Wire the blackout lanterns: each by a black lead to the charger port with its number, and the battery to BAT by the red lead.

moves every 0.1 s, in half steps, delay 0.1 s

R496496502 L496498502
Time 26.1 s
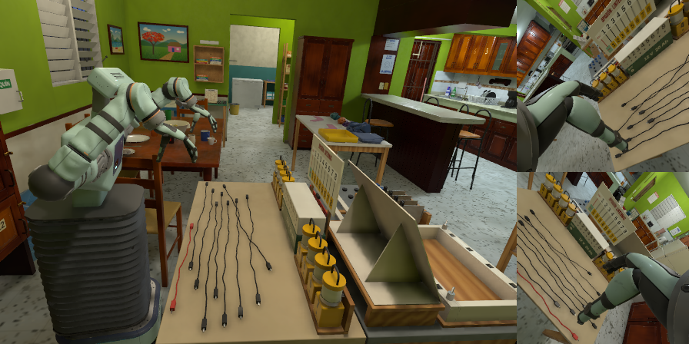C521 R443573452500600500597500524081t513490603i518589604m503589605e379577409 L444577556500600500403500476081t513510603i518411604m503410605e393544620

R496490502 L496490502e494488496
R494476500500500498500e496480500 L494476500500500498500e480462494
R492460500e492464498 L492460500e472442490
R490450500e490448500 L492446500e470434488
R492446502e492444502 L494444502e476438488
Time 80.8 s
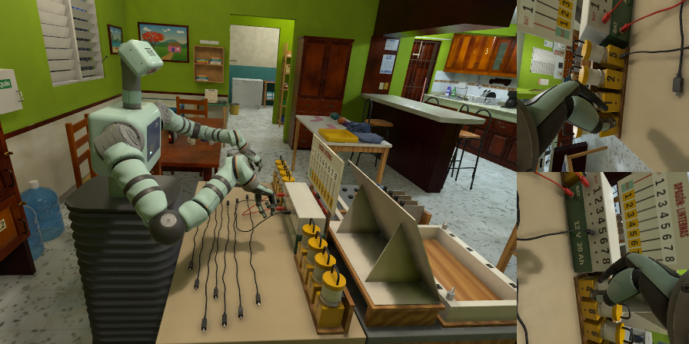C521 R515624464520591463588499548009t512524604i513554605m505537562e446606411 L503633602515591539406501534009t513476605i513446606m505463562e416597637

R475522440500554500500 L464482565502446500500
R477536446498548500500 L469498558502452502500
R482546456498540502500 L474514546502462502500
R490542473498524502500 L483522531502476500500
R495528488498510500500 L493520513500488500500
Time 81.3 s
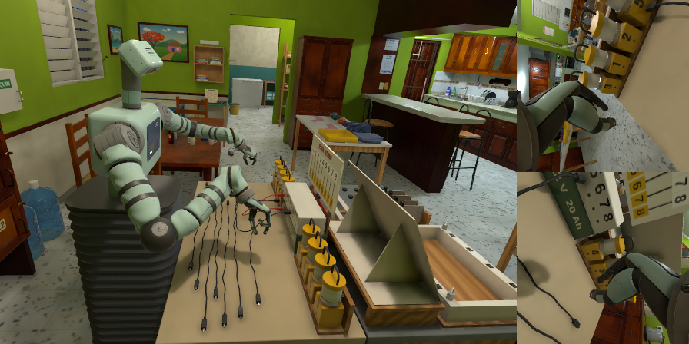C521 R510634451504591458600500510009t512524604i513554605m505537562e440612411 L496634616499591542400501496009t513476605i513446606m505463562e412597639

R496512496500504500500 L498512504
hold
R498498500
hold
B500499500
B499491500
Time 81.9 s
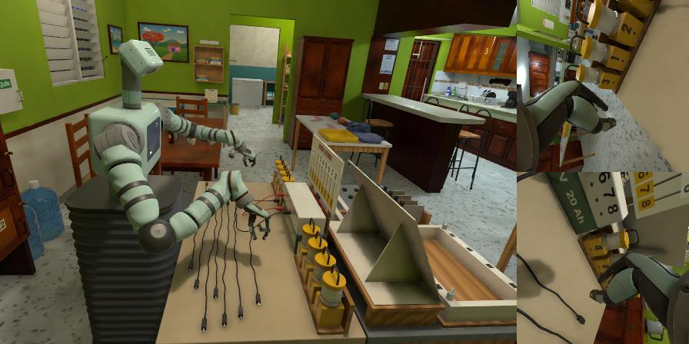C521 R510636451504591458600500508009t512524604i513554605m505537562e439613411 L495636617498591542400500494009t513476605i513446606m505463562e412598639

B498478500
B497463500
B495453500
B494448500
B495448500
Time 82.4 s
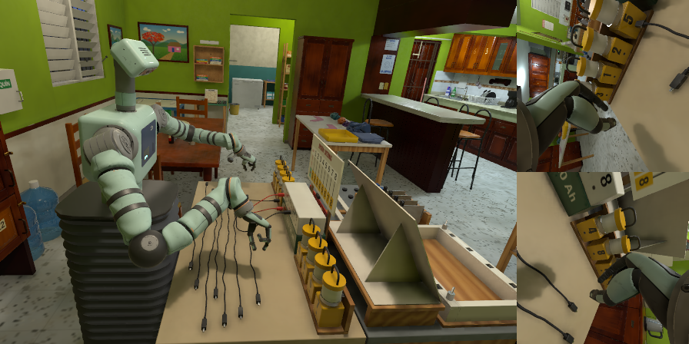C521 R509636429503591458600500508009t512524604i513554605m505537562e439613389 L495636595498591542400500494009t513476605i513446606m505463562e412598618

B496454500
B497466500
B498481500
hold
hold
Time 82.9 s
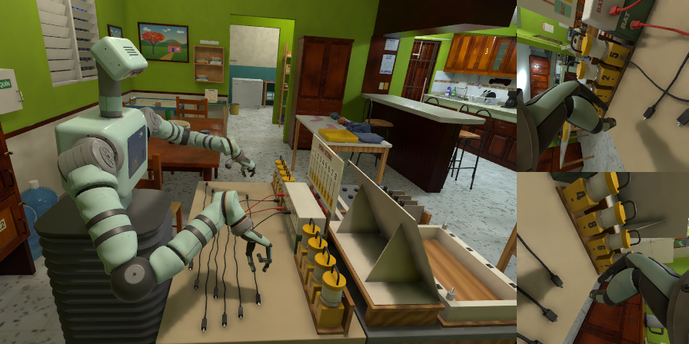C521 R509636414504591458600500508009t512524604i513554605m505537562e439613375 L495636580498591542400500494009t513476605i513446606m505463562e411598603

hold
hold
hold
hold
hold
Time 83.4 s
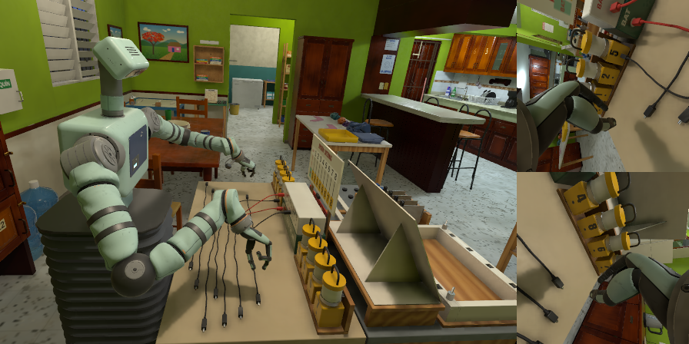C521 R509636414504591458600500508009t512524604i513554605m505537562e439613375 L495636580498591542400500494009t513476605i513446606m505463562e411598603

hold
hold
R498508502 L498508500
R498522500 L498522500
R500538498 L498538500
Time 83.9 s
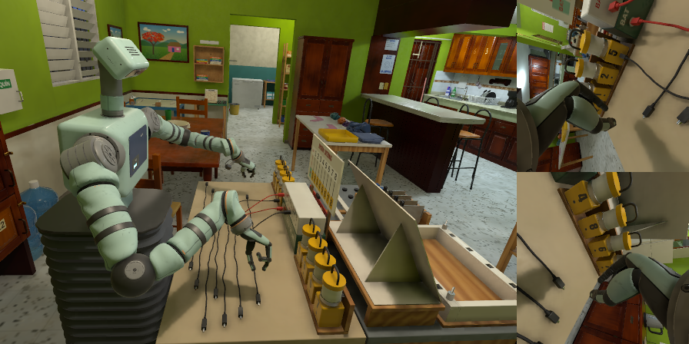C521 R509639415503591458600500508009t512524604i513554605m505537562e438614375 L495639581498591542400500494009t513476605i513446606m505463562e411599602

R500550500 L500550500
R500554502 L500556502
R500550502 L498552502
R500536500 L498538500
R498522500 L498520502
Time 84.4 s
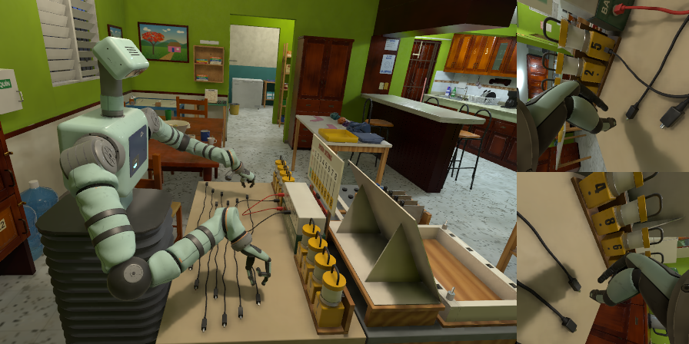C521 R510652415503591458600500508009t512524604i513554605m505537562e436617376 L495653581498591542400500494009t513476605i513446606m505463562e409605600

L498508500
R498500500
hold
hold
R498508500 L498508498500496500500
R498520500 L498520496500492500500
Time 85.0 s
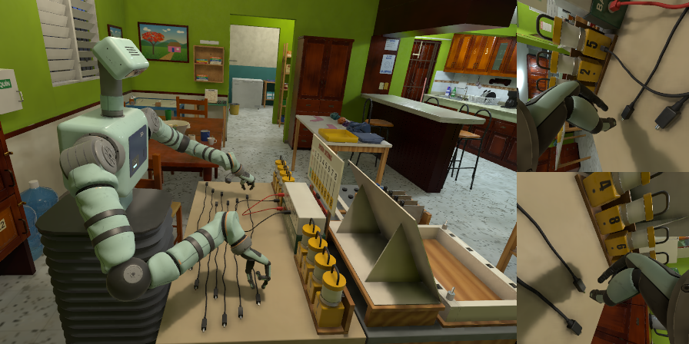C521 R510654415504591458600500508009t512524604i513554605m505537562e435617376 L495654581498591542400500493009t513476605i513446606m505463562e409607599

R500528500 L498526496500490500500
R500530500 L498528496500492500500
R498524500500498500500 L498524498
R498518500t500502500i500499500e502498498 L498518498t500497500i500504500
R498512498t500505500i500496500e504496500 L498510500t500494500i501506500
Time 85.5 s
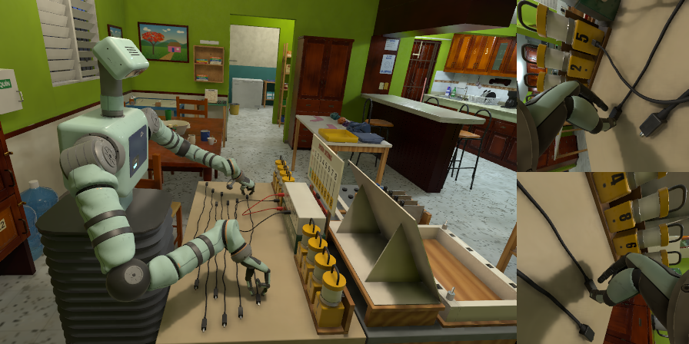C521 R510662416504591458600500509009t512524604i513554605m505537562e435618377 L495662580495591542401500487009t513476605i513446606m505463562e410611595

R498506498 L498506500i501507500
R498502500t500504500i500496500 Lt500495500i501507500
Rt500501500i500499500 Lt501497499i501504499
Rt501503499i501496499 Lt501494498i501508497m500500498
Rt501507497i501492497m500500497 Lt502490496i502512495m500500497
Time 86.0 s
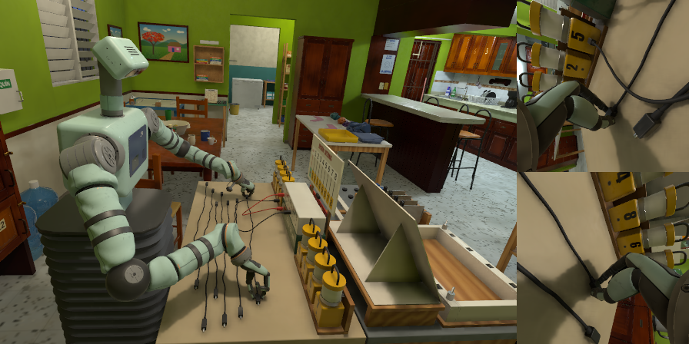C521 R510664415504591458600500509004t512528605i513551605m505537562e435618377 L495664580495591542401500487003t512473605i513450607m505463562e410611595

Rt501509497i501491497
Lt501488496m500500497
Rt501509497i501492497m500500497
Lm500500497
R498494500m500500497 L498496498
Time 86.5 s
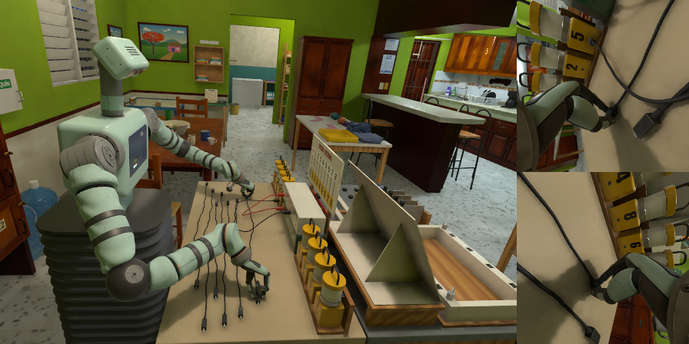C521 R510664416504591458600500509002t513529604i513550605m505537559e435618377 L495664580495591542401500487002t512472604i513452606m505463558e410611595

R492484499 L492484497
R480470498m500500497 L480470498t502489497m500500498
R448462496500498500500 L450462496500502500500
R418456491498496500500 L420458493500504500500e447472536
R397458489498494502500t501508498m500500498e443496459 L397458489500506500500m500500498e432462540
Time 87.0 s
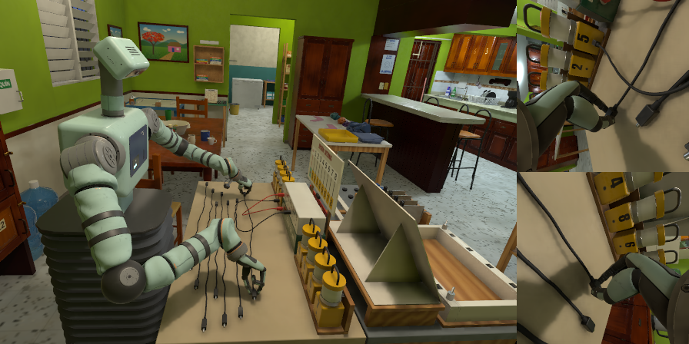C521 R503657415504591458599500510002t513529604i513550605m505537555e428618372 L488658580496591542401500489002t513472604i513452606m505463556e402607600

R389458488498492502500e439490457 L389456486500508500500
R403446490496486504500 L399444483502516502500
R430432494494478505500 L422430477502524502500m500499498
R484426499491468507500 L479426460500532502500
R532428503491460509500 L537428447500542502500
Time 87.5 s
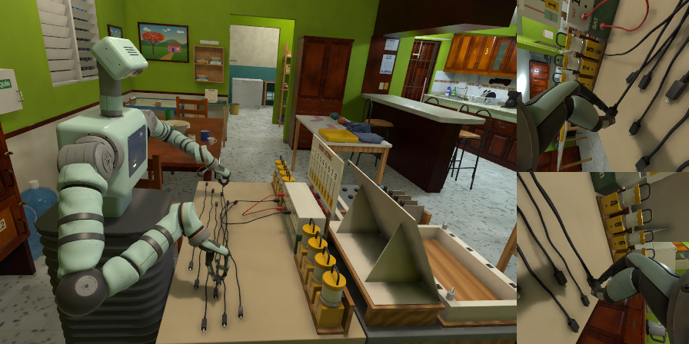C521 R479642413509589456597502526002t513529604i513550605m505537553e419611361 L464642574503591542400501505003t513472604i513452606m505462553e389592610

R560442505491456509500 L572440438500546502500
R570458504491454509500 L584454429500548502500
R572470504491454507500 L585464423500548500500
R572476506494454505500 L581470419498548500500
R568484506494454505500 L576476412498548500500
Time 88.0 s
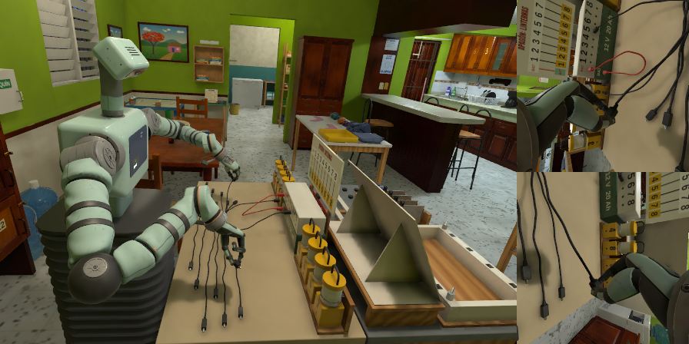C521 R497631415521586454577514562002t513529604i513550605m505537553e432599359 L484630556519590538411499546003t513472604i513452606m505462553e410593605

R566492504494456505500 L572480408498548498500
R560502503494456505500 L569484402498546498500
R552508502491454507500 L563490397498546500500
R546514502491456507500 L557494395498546500500
R544520504494458505500 L553494392498546498500
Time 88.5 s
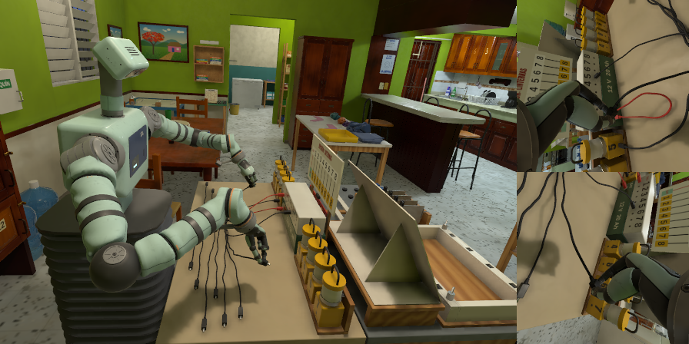C521 R514631416533585459544524587002t513529604i513550605m505537553e440595362 L504627529533591526439499579003t513472604i513452606m505462553e433597591

R542528504494456505500 L551498392498546498500
R542534502492456505500 L553504394498546498500
R548548502492458505500 L559510401498544498500
R554558505494462505500 L564516411498542498500
R554560507496472504500 L562524437498532498500
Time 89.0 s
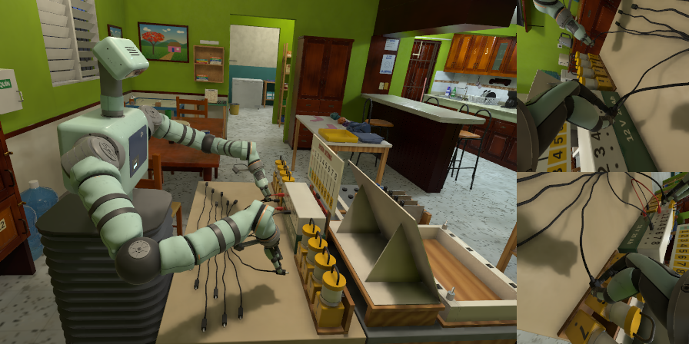C521 R527643417542585469505532595002t513529604i513550605m505537553e449599373 L520629501541591510477499597003t513472604i513452606m505462553e451597569

R550556506496480500500 L553530464498520498500
R536544505496488500500 L540528483498510498500
R524530504 L526522496500504498500
R514516503 L514514501500502498500
R506508503 L508508501
